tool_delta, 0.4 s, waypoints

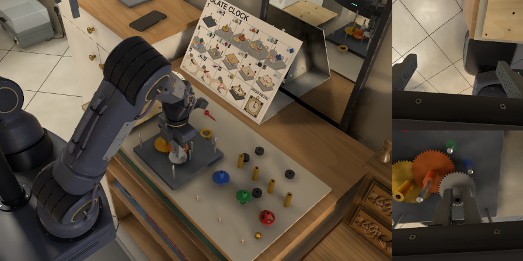R -47 845 743, 0 100 -1, 65 0 -76, 13. L -392 576 1095, 0 100 0, 65 0 -76, 110. Base. Camera 914, 1 71 70, 100 -1 0

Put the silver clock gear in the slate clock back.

R500500501499501500511 L500500500 B500500500
